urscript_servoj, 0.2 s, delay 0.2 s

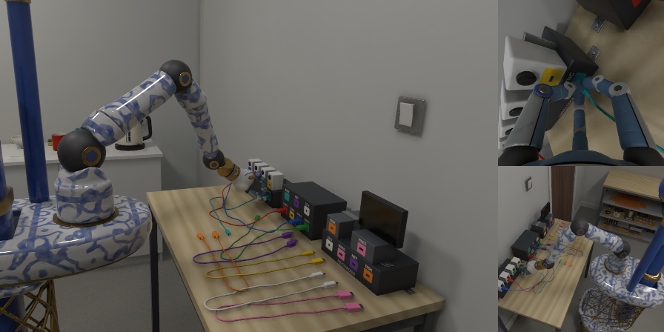R joints -23 52 4 103 42 -32 155, 669 204 42, 79 1 -61, -61 -2 -79, 6, tips 0 -6 142, 13 4 145, -13 4 145. Torso joints 513. Base. Camera 59 -1051 547, 38 88 -27, 92 -39 4
servoj([-0.4024, 0.9018, 0.0666, 1.8002, 0.7410, -0.5631, 2.7072])
rq_move(244)
set_thumb([0.000, -0.006, 0.142])
set_index([0.013, 0.004, 0.145])
set_middle([-0.013, 0.004, 0.145])
set_torso([0.513])
set_base([0.000, 0.000, 0.0000])

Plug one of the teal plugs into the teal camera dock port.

servoj([-0.4055, 0.8782, 0.0740, 1.8388, 0.7412, -0.5798, 2.7142])
rq_move(208)
set_thumb([0.000, -0.021, 0.146])
set_index([0.018, 0.009, 0.146])
set_middle([-0.019, 0.011, 0.147])
